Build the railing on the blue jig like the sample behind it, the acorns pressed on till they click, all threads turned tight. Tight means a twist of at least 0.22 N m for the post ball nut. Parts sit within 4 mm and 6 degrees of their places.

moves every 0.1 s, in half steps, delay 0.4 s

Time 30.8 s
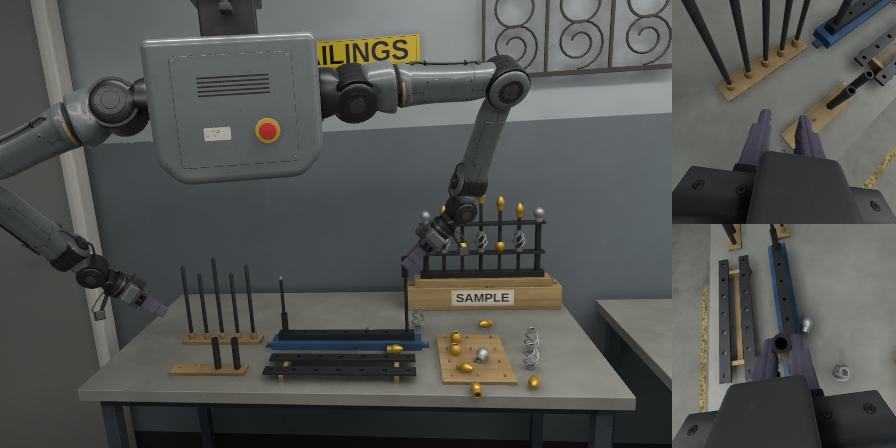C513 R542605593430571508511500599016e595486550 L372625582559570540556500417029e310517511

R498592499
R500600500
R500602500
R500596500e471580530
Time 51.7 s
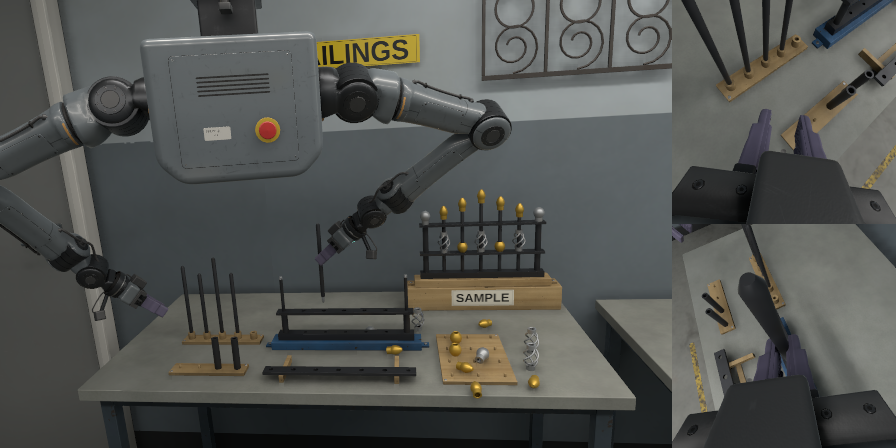C513 R482601600431567528537500593011e589510562 L372625582559570540556500417029e310517511

R500508500
R500518500
R500526500e493514509
R502530501e491516511
R500530503
R500530500
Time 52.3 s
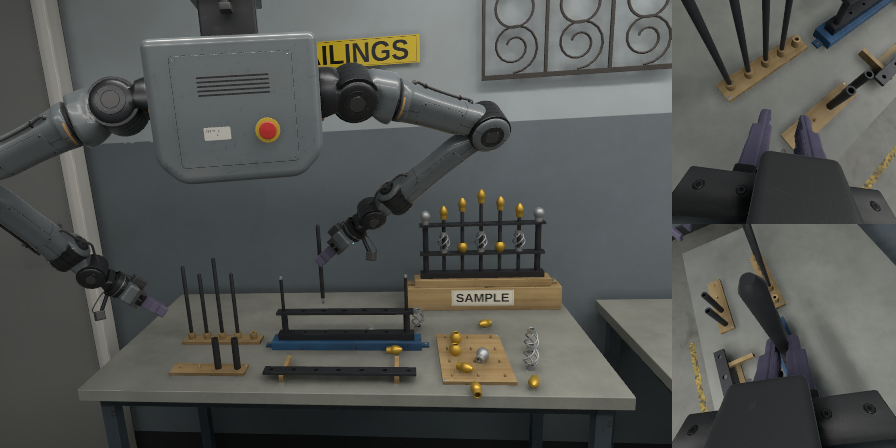C513 R482602600431567527537500593011e589511562 L372625582559570540556500417029e310517511

R498530499
R500532500
R503542500
R500548500
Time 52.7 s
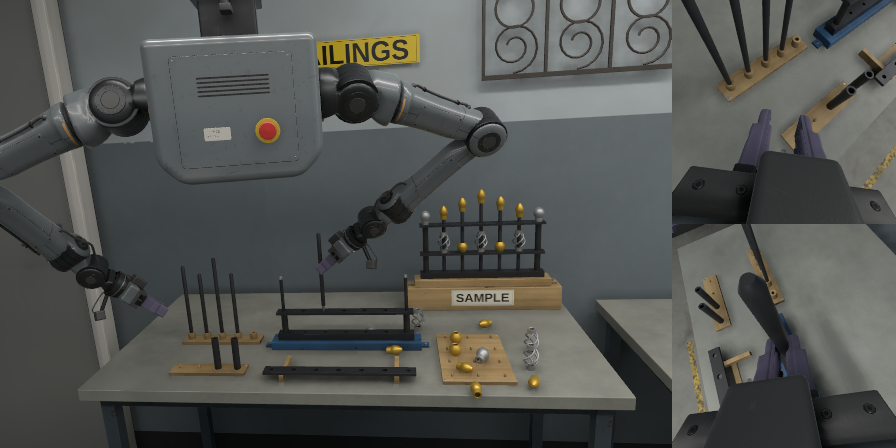C513 R482608600431567527537500593011e587515564 L372625582559570540556500417029e310517511

R500542500
R500534500
R501530498
R500526500
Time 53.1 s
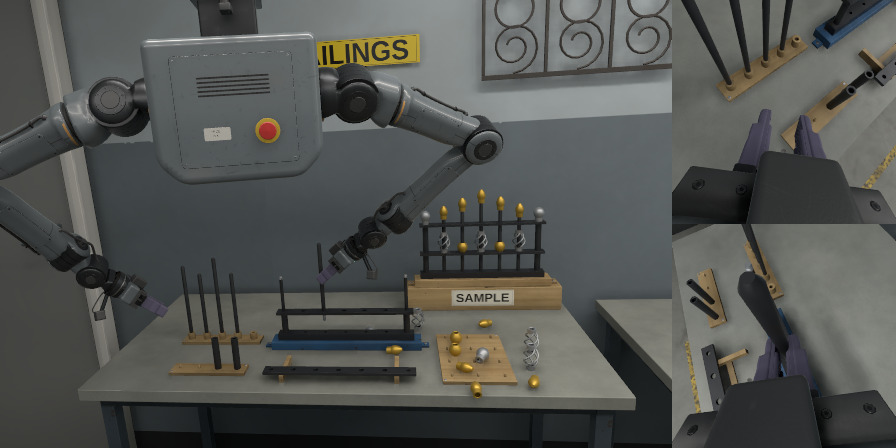C513 R482617600431567527537500593011e585520565 L372625582559570540556500417029e310517511

R500522500
R502518501
R500510500
hold
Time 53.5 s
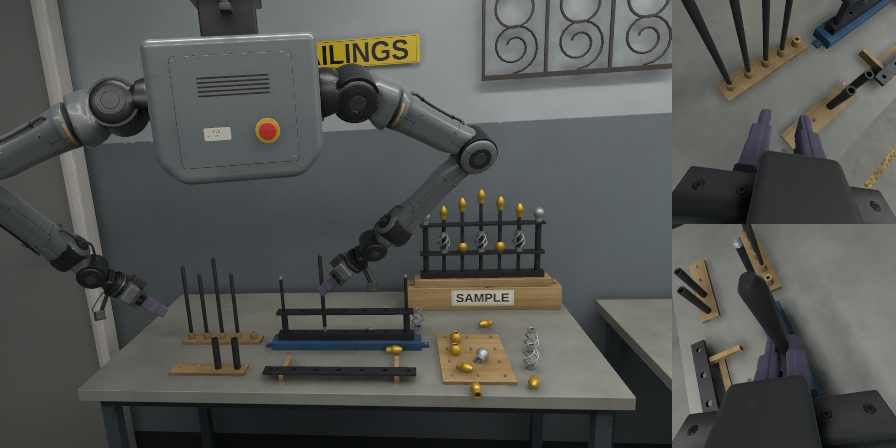C513 R482625600431567527537500593011e582525566 L372625582559570540556500417029e310517511

hold
R500500500
hold
hold
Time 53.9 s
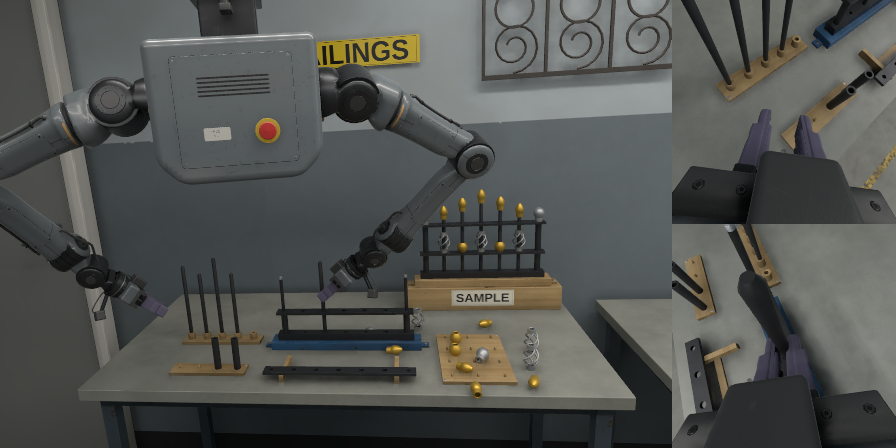C513 R482629600431567527537500593011e581528566 L372625582559570540556500417029e310517511

hold
R500500500500500500525
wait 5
R504496498
R514484496
R525464491
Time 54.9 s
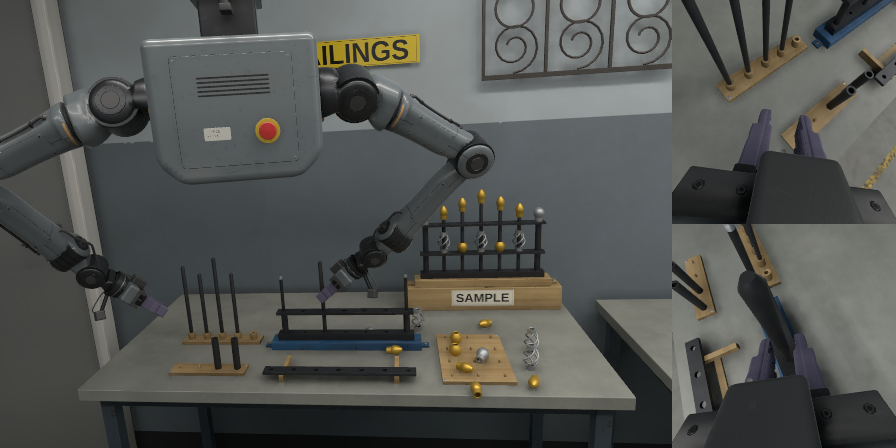C513 R482629600431567527537500593030e581528566 L372625582559570540556500417029e310517511

R531432486500498500500
R528406487500494500500
R516390492497484500500
R494390498497478500500
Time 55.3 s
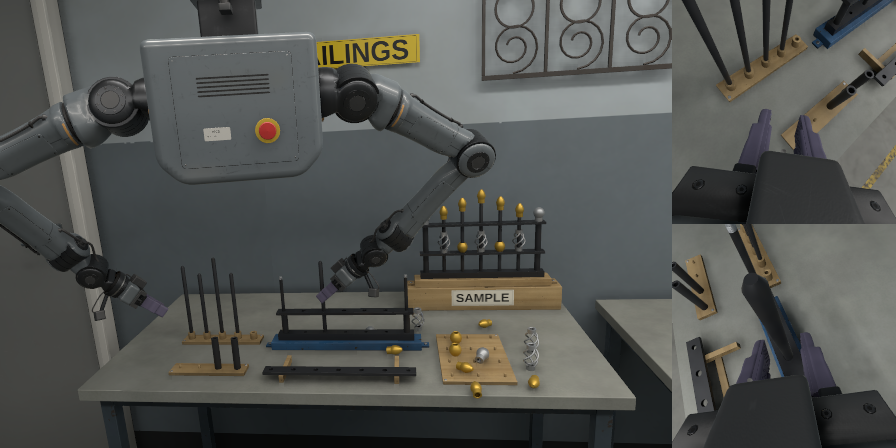C513 R483627600431567527537500593036e582526565 L372625582559570540556500417029e310517511

R465404508499476502500
R437426519499474502500
R410450533498474503500
R394470541496474505500e450560585
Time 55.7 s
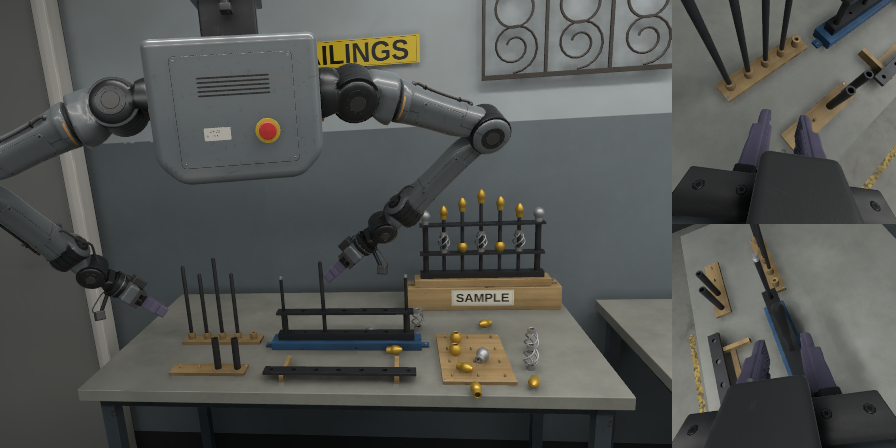C513 R489608597430567523532501595036e590510561 L372625582559570540556500417029e310517511

R387486543498472506500
R387494543499472504500
R386498540499474507500
R388502541498476509500
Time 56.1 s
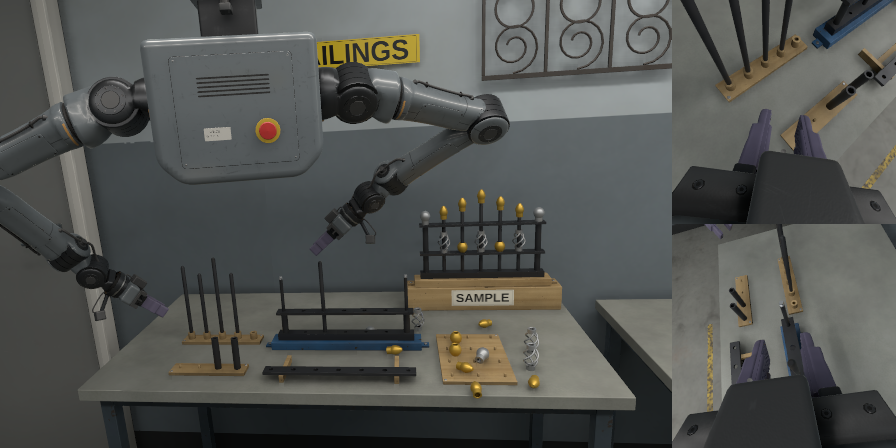C513 R476592601426567509513502599036e588509567 L372625582559570540556500417029e310517511

R388510541500476510500
R395522539500476510500
R411546532500476510500
R436572523501478511500e403530535
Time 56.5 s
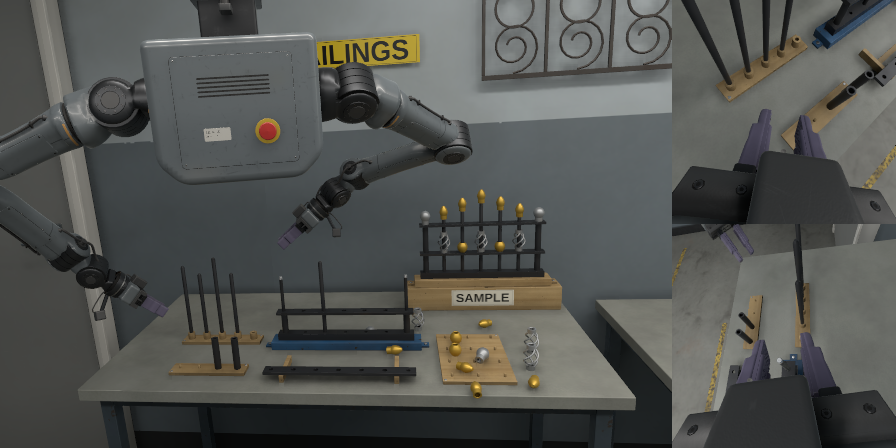C513 R451590610423563492493503600036e571523588 L372625582559570540556500417029e310517511

R464596510500480513500e417530518
R486606502501482511500
R491602495501490508500
R487582494500496503500
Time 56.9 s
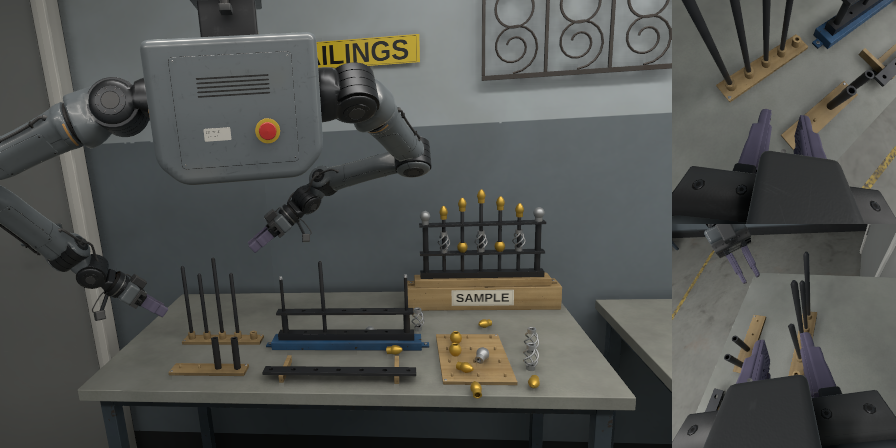C513 R431593618421558479476503597036e548532602 L372625582559570540556500417029e310517511

R483554492
R484526495
R492512497
hold
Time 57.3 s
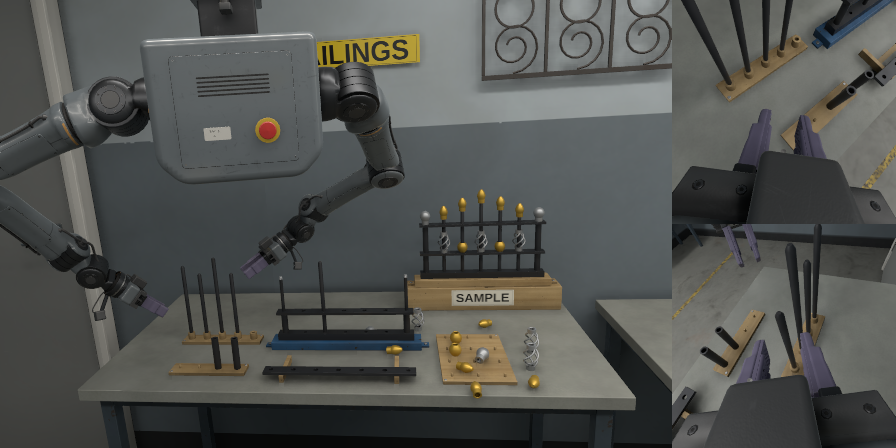C513 R423616619420550466461500592036e530539604 L372625582559570540556500417029e310517511

hold
hold
R490508497
R481518492
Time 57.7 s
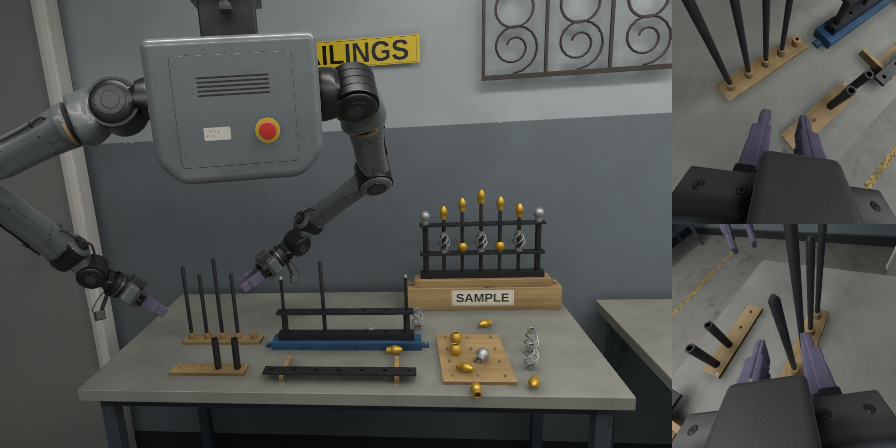C513 R420624618420550466460500592036e523542603 L372625582559570540556500417029e310517511

R472526488
R472528488
R477524490
R484516495
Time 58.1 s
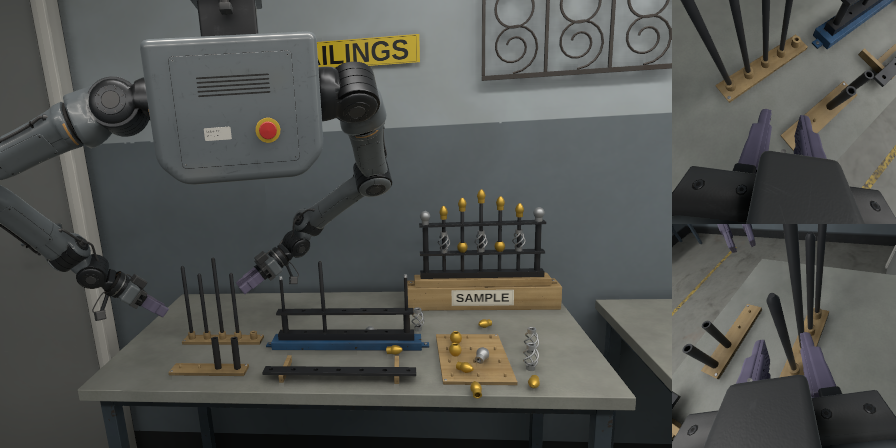C513 R418626617421550466461500592036e523543603 L372625582559570540556500417029e310517511

R491508498
hold
hold
hold
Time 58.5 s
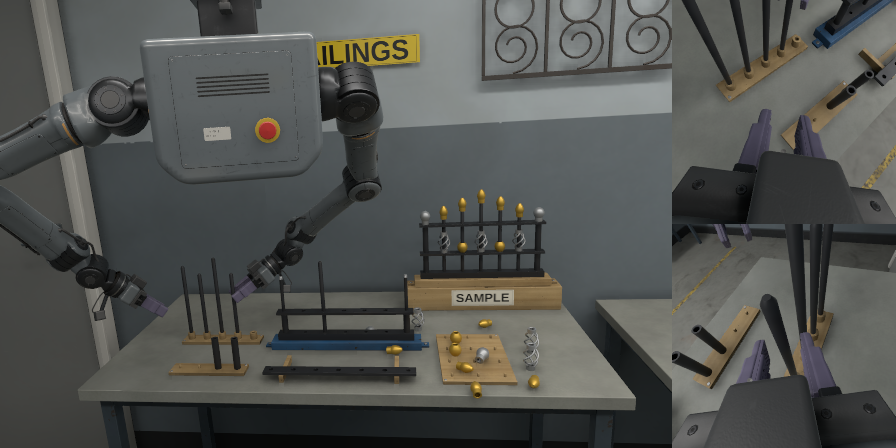C513 R413631615421550466461500592036e515545601 L372625582559570540556500417029e310517511

R500500500500500500464
hold
hold
hold
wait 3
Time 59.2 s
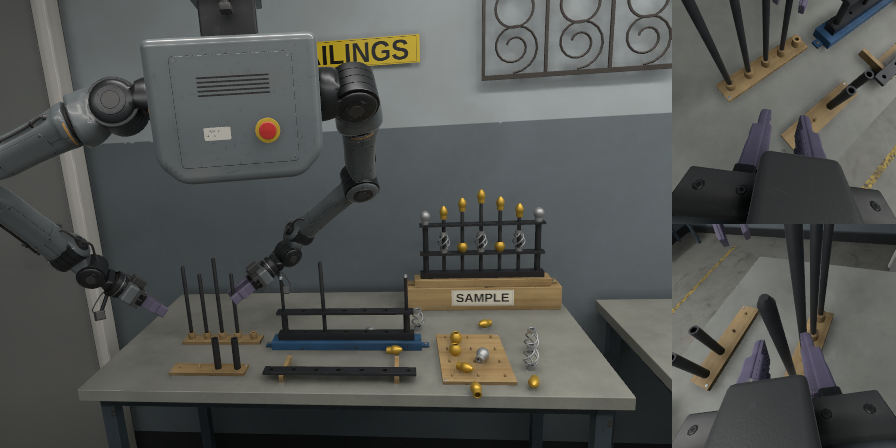C513 R412632615421550466461500592036e514546601 L372625582559570540556500417029e310517511

hold
R500492500
R500478500
R500460500
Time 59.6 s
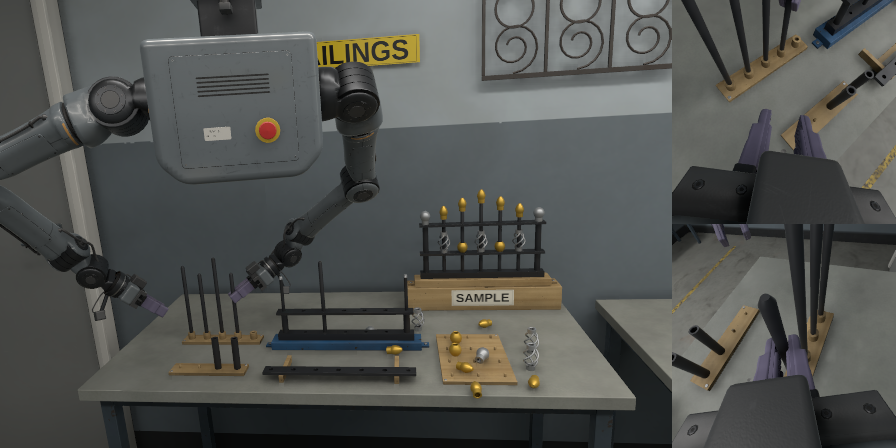C513 R412632615421550466461500592011e514546601 L372625582559570540556500417029e310517511

R502446501
R499428494499502502500
R497408485499508502500e567482502
R498404470500518500500e582490486
R502416458500530500500e587506464
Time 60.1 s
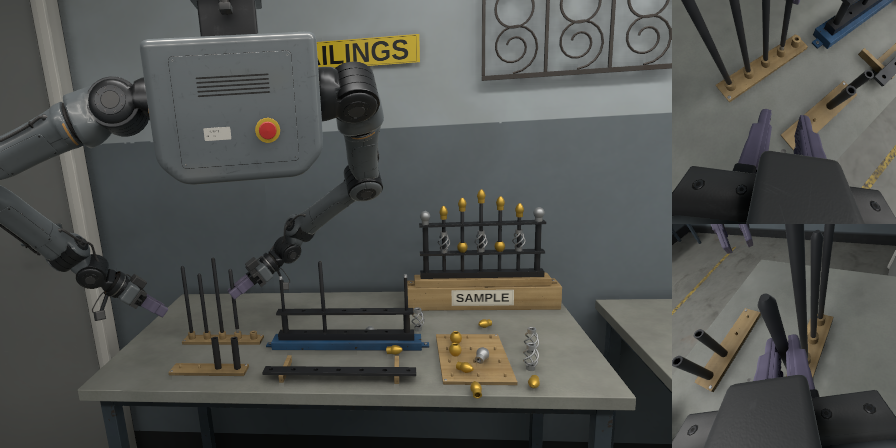C513 R412627614421551466461500592011e517545602 L372625582559570540556500417029e310517511

R522434453500540503500e597514442
R553452455499546504500e610510426
R581468465499550502500
R594482475499550502500
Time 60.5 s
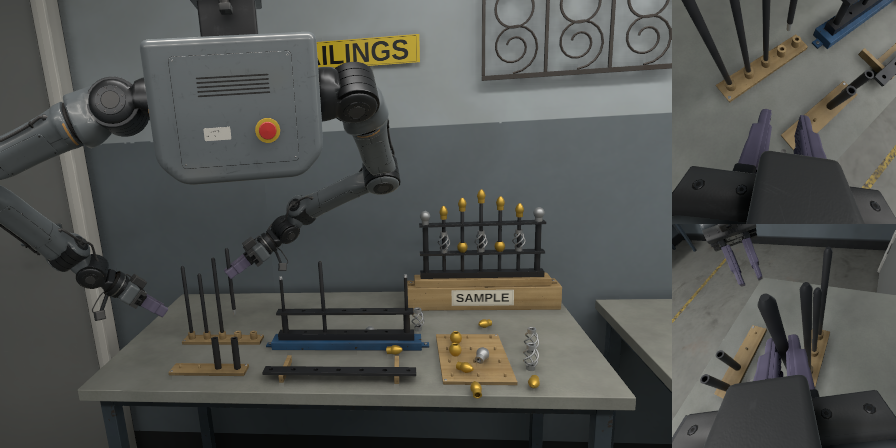C513 R412609611419551472468500595011e531541602 L372625582559570540556500417029e310517511

R597490480500550503500
R599498482502550501500
R603500482500550500500
R605500484500550500500
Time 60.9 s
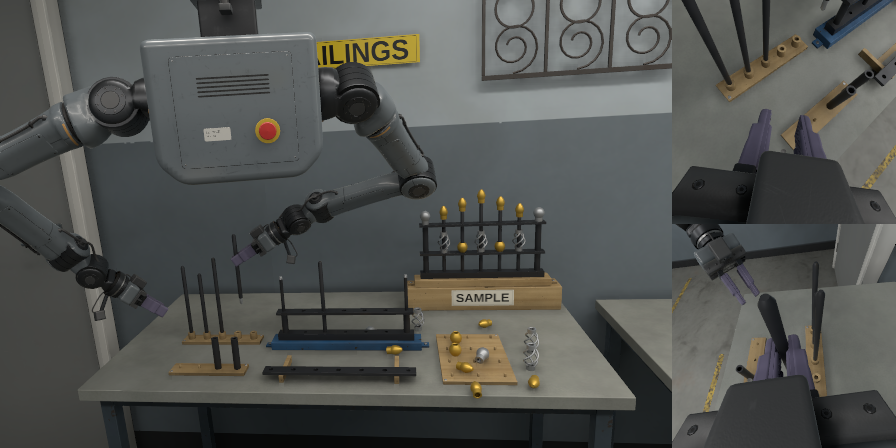C513 R423598603414551501501500600011e554543586 L372625582559570540556500417029e310517511

R604500485502550501500
R605502484502552501500e532480434
R606502482502552501500e522484441
R608500483502552501500e515490443
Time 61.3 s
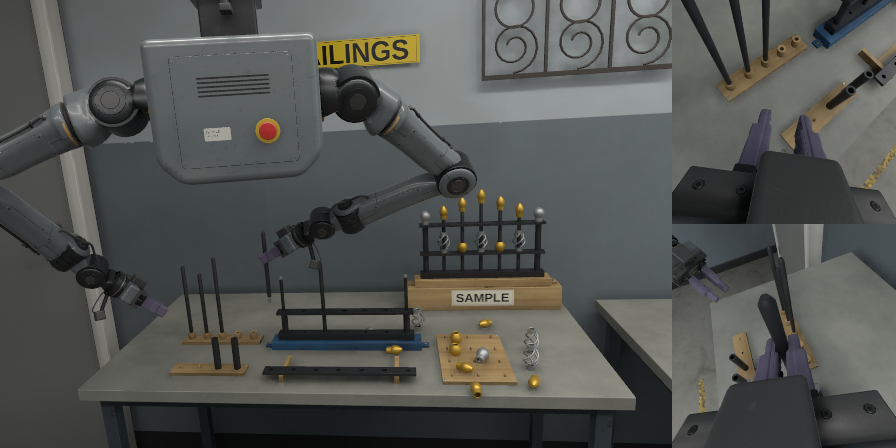C513 R445597599420551533539500592011e573539566 L372625582559570540556500417029e310517511

R609500482500552500500
R609500479501552498500
R609502479503552500500
R609502479503552500500
